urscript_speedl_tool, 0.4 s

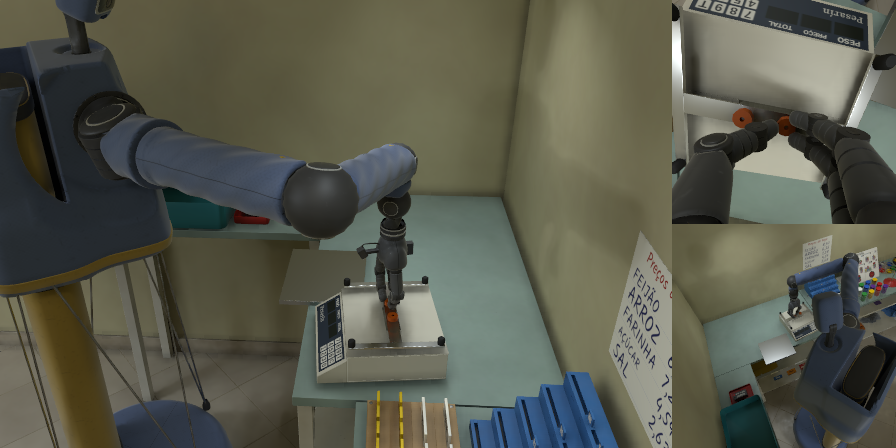R 125 918 1262, 0 100 0, -18 0 98, 12, tips 0 -18 176, 15 16 178, -15 16 177. Base. Camera 1048, 0 49 87, 100 1 0

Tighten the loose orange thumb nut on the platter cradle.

speedl(in_tool([0.004, 0.000, -0.001, 0.00, -0.01, 1.77]), a=5)
rq_move(255)
set_thumb([0.000, 0.000, 0.000])
set_index([0.000, 0.000, 0.000])
set_middle([0.000, 0.000, 0.000])
set_base([0.000, 0.000, 0.000])
